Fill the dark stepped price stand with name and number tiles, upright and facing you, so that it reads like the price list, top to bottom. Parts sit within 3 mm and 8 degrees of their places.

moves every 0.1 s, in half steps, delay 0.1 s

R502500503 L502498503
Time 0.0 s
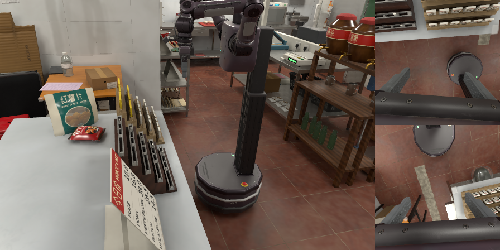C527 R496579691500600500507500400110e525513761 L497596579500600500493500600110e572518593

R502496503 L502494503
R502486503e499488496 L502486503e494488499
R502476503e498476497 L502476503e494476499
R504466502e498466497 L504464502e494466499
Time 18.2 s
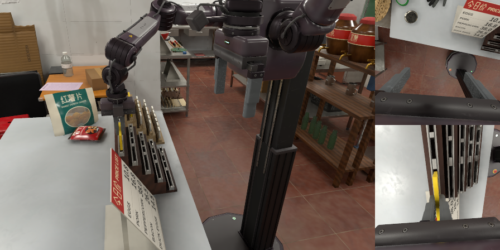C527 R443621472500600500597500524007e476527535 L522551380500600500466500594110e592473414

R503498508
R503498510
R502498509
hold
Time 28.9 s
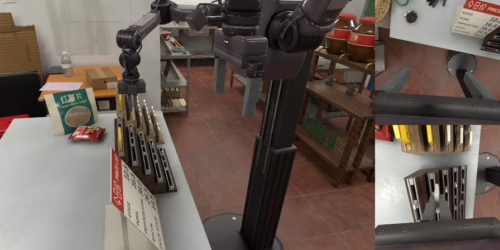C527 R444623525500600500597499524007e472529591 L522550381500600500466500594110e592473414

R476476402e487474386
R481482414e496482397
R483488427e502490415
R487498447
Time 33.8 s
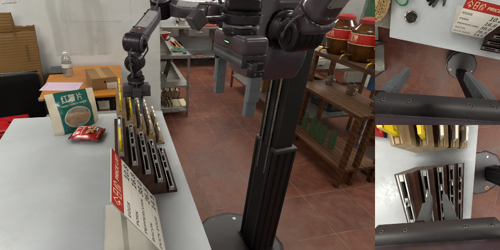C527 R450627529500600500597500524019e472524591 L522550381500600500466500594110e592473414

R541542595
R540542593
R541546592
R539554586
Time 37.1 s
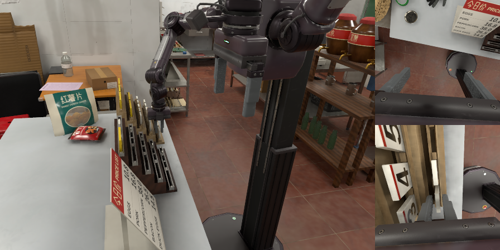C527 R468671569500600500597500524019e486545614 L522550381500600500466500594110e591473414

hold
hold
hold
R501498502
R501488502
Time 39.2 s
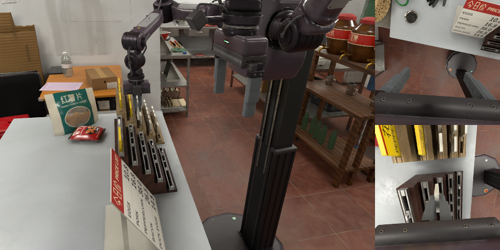C527 R447625532500600500597500524007e473528595 L522550381500600500466500594110e592473414

R454456422e481466408
R460472430498502501500e488474410
R467488442e494488424
R479508463e497506447
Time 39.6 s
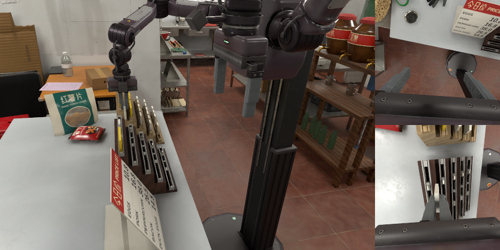C527 R437616515501600500597499523007e469520576 L522551381500600500466500594110e592473414

R488522481
R495522494
R500514500
R502506503
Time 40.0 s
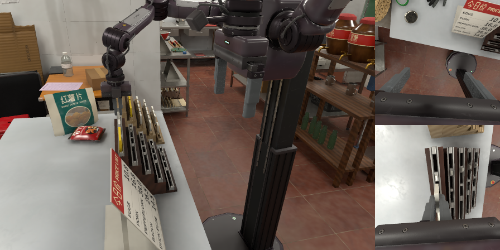C527 R433620508500600500597500523007e468522568 L522551381500600500466500594110e592473414

hold
hold
hold
hold
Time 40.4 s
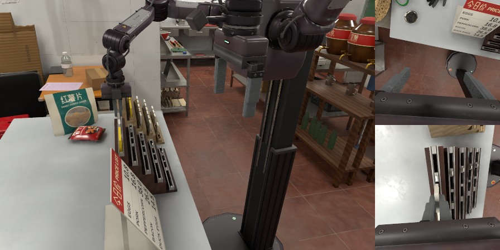C527 R433621508500600500597500523007e468523568 L522550381500600500466500594110e592473414

R502498506
hold
hold
hold
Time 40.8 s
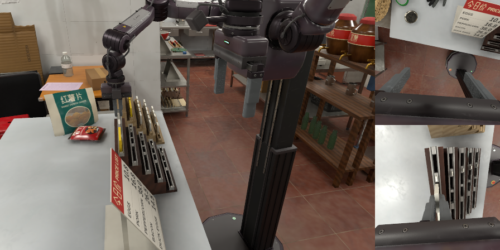C527 R433621509500600500597500523007e468523569 L522551381500600500466500594110e592473414

hold
R502502503
R504506502500498500500
R504508502
R501510502
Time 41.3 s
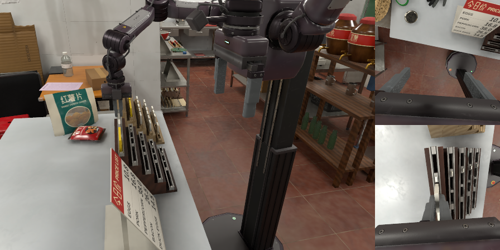C527 R433621509500600500597500524007e468523568 L522551381500600500466500594110e592473414

R501510504
R502510503
R502510503
R502510503
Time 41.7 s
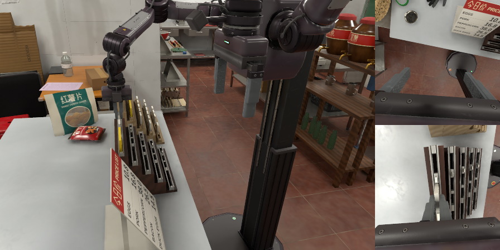C527 R433624508500600500597500524007e468525568 L522551381500600500466500594110e592473414

R501508504
R501508504
R502506503
hold
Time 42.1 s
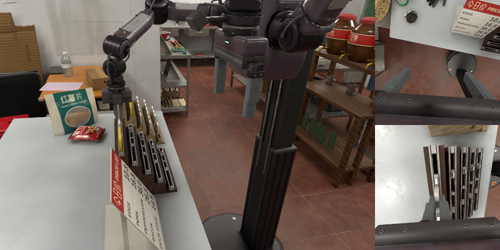C527 R433626509500600500597500524007e468526567 L522551381500600500466500594110e592473414

R502502503500500500500
hold
hold
R502502503500500500512
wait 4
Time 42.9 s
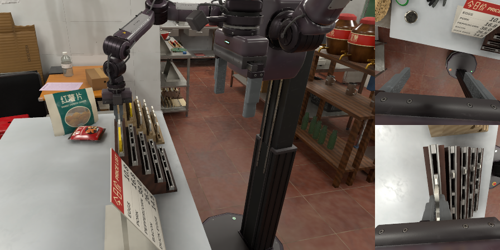C527 R433626509500600500597500524007e468526567 L522551381500600500466500594110e592473414

hold
R501492502
R504482502
R504468505
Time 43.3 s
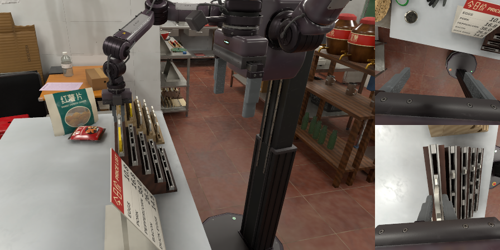C527 R433626508500600500597500524019e468526567 L522551381500600500466500594110e592473414

R503456510
R504454528
R509464554
R510480578e508482565
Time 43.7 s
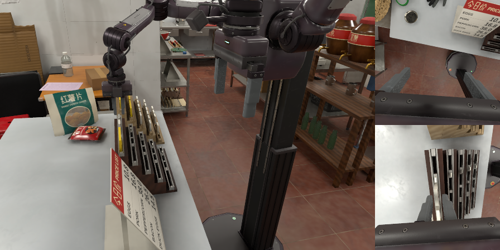C527 R434618511500600500597500524019e469522571 L522551380500600500466500594110e592473414

R513498594e512490574
R515512600e516500576
R515520600
R516524599
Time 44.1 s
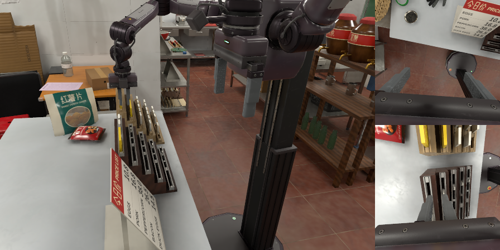C527 R436617530500600500597500524019e472519589 L522550381500600500466500594110e592473414

R515524597
R515522597
R515524597
R514528596e535508554
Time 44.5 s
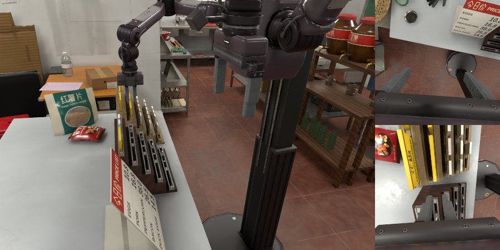C527 R439622549500600500597500524019e479522606 L522550381500600500466500594110e592473414

R514536593
R513542579e530526542
R511550560e520530525
R507548538
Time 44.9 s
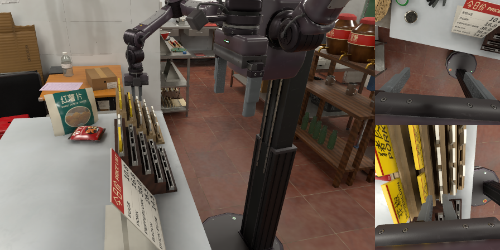C527 R442630571500600500597500524019e487525618 L522550381500600500466500594110e592473414

R502540519
R501528507
R504518505e498518497
R504508502
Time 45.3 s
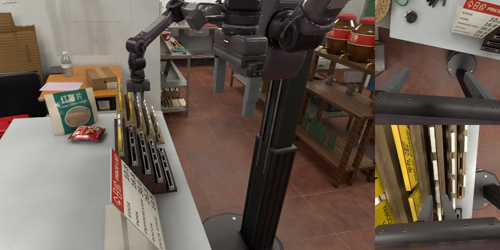C527 R442640577500600500597500524019e488529619 L522550381500600500466500594110e591473414

R503502500
hold
hold
hold
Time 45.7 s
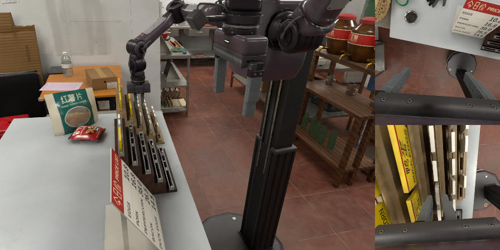C527 R442641577500600500597500524019e488531620 L522550381500600500466500594110e591473414

hold
hold
R504498499
hold
hold
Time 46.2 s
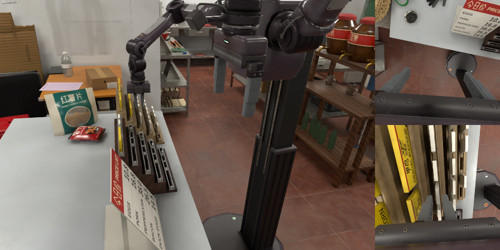C527 R442641577500600500597500524019e488531620 L522550381500600500466500594110e591473414

hold
R500508500
R500518500
R501526502
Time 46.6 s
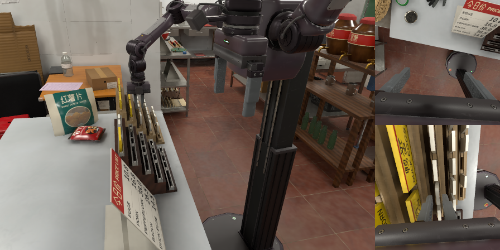C527 R442643577500600500597500524019e488531619 L522550381500600500466500594110e591473414

R501528502
R503524500
R503516500
hold
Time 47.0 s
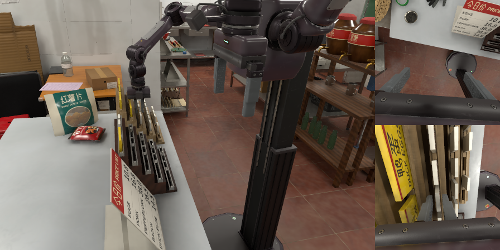C527 R442648577500600500597500524019e486533617 L522550381500600500466500594110e591473414

hold
hold
R501498502500500500481
hold
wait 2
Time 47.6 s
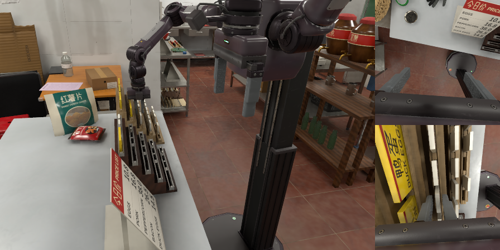C527 R442649577500600500597500524018e486534617 L522550381500600500466500594110e591473414

hold
hold
R502494499
R502484499
R501468502
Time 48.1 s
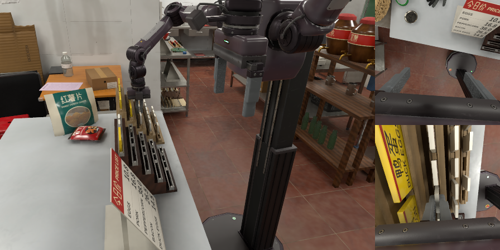C527 R442648577500600500597500524007e486534617 L522550381500600500466500594110e591473414

R501454502
R502440499
R502426493
R498418478
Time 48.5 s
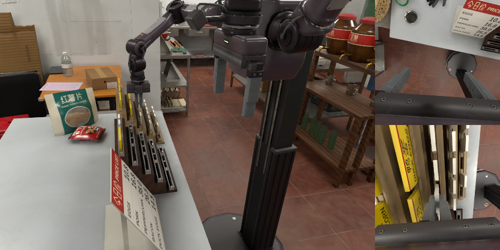C527 R442639576500600500597500524007e489531620 L522550381500600500466500594110e591473414

R491416459
R485428438e468472462
R482450418
R479470408
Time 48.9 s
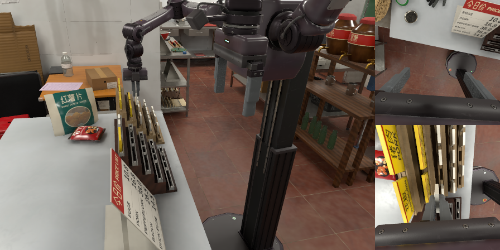C527 R440621568500600500597500524007e487525618 L522550381500600500466500594110e591473414

R478484403
R478490400
R479494402e458496414
R481498408e465484410
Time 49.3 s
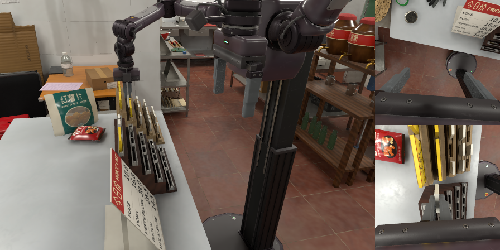C527 R434617546500600501597499524007e476523602 L522551381500600500466500594110e591473414

R482502422498500501500e474486418
R486506440
R491512459
R496514478
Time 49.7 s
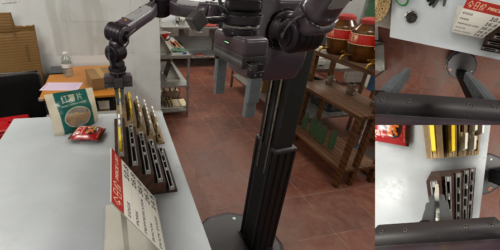C527 R430618528500600500597500524007e470522585 L522551380500600500466500594110e592473414

R498512491
R500508500
hold
hold
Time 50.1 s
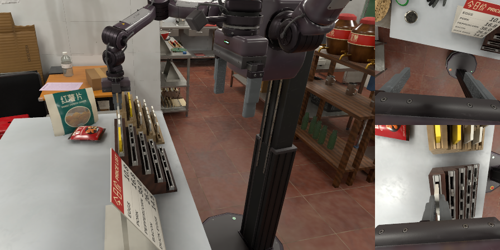C527 R429621524500600500597500524007e469523581 L522551381500600500466500594110e592473414

hold
hold
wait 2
R501498504
hold
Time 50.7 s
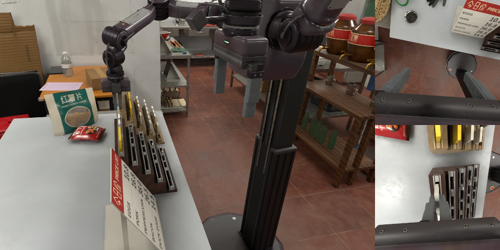C527 R429621524500600500597500524007e469523581 L522551381500600500466500594110e592473414

hold
hold
R502502503
R505506503
R505510503
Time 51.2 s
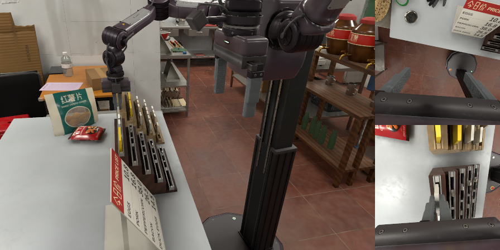C527 R429621525500600500597500524007e469524581 L522551381500600500466500594110e592473414

R504510505
R502510503
R502510503
R502510503
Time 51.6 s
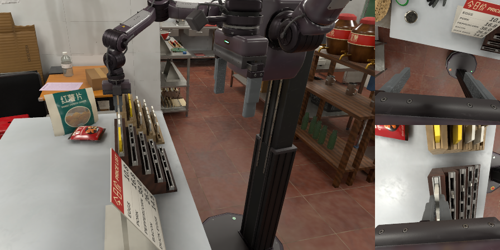C527 R429624525500600500597500524007e469525581 L522550381500600500466500594110e592473414

R501510502
R501510502
R502510503
R502508503
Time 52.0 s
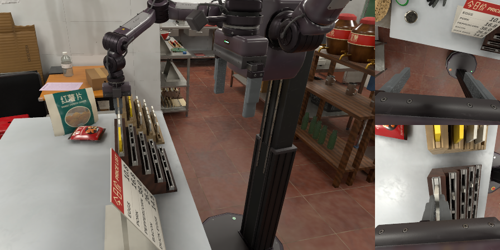C527 R429626525500600500597500524007e469526580 L522551381500600500466500594110e592473414

hold
hold
hold
R500500503
hold
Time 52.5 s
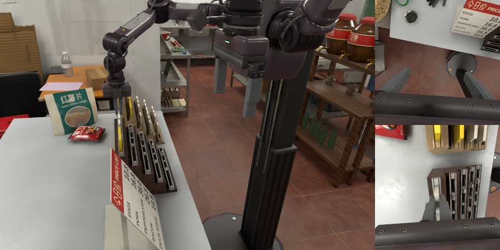C527 R429626525500600500597500524007e469527580 L523551381500600500466500594110e592473414

hold
R502500503
R502498503
hold
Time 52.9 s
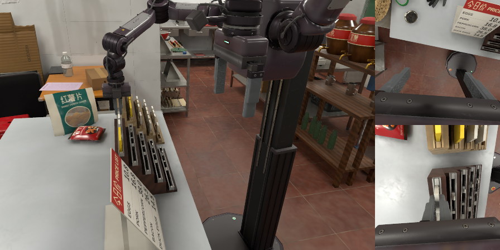C527 R429626525500600500597500524007e469527580 L522551381500600500466500594110e592473414

hold
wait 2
R501498502500500500512
hold
hold
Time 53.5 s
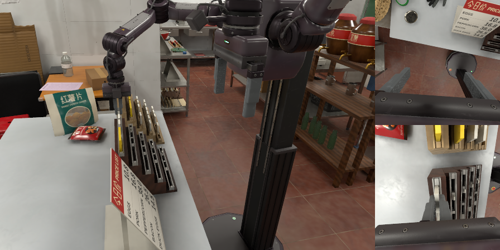C527 R429626525500600500597500524007e469526580 L522550381500600500466500594110e592473414

R502500503
R502500503
hold
R502494503
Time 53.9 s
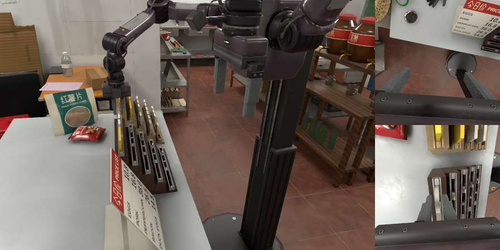C527 R429626525500600500597500524019e469527580 L522551381500600500466500594110e592473414

R504486502
R503472508
R501460514
R496456531
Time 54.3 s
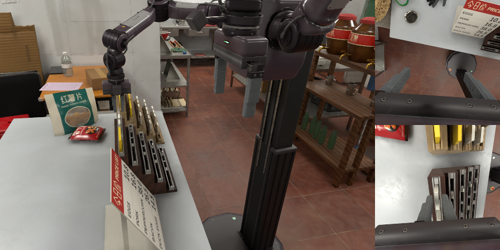C527 R429622526500600500597500524019e469525581 L522551381500600500466500594110e592473414

R490460556
R486470579
R484484596
R482494603e519492551
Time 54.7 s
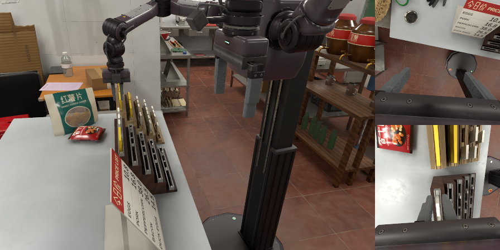C527 R427615539500600500597500524019e472521591 L522551381500600500466500594110e592473414

R482496603
R480496602
R482498600
R483500602
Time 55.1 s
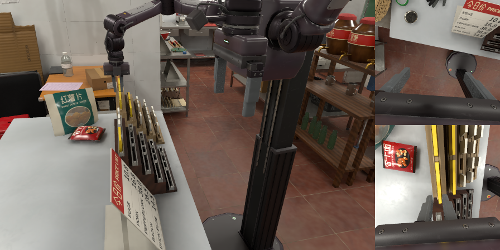C527 R422614562500600500597500524019e477520603 L522550381500600500466500594110e592473414

R483500602
R483502595
R486506579e506498508
R490512561
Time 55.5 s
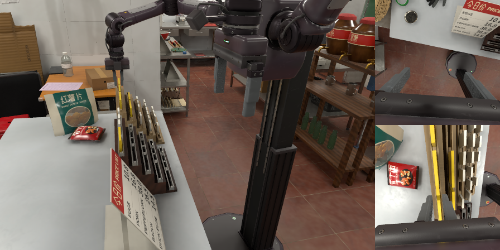C527 R418615583500600500597500524019e482521611 L522550381500600500466500594110e592473414

R492512542
R498514527
R500512513
R502508506
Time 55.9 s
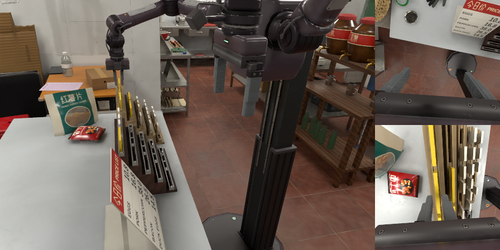C527 R416618592500600500597500524019e483522612 L522550381500600500466500594110e591473414

hold
hold
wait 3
R505498496
hold
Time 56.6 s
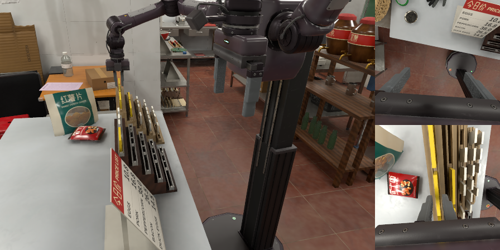C527 R416619592500600500597500524019e482522612 L522550381500600500466500594110e591473414

hold
hold
R500506500
R500516500
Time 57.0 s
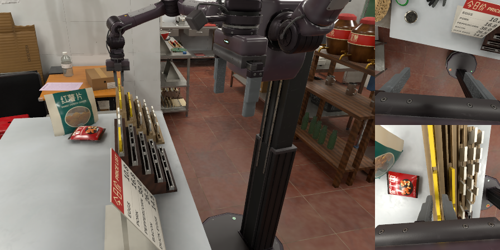C527 R416619591500600500597500524019e483522612 L522550381500600500466500594110e591473414

R502524499
R502528499
R503522500
R503514500
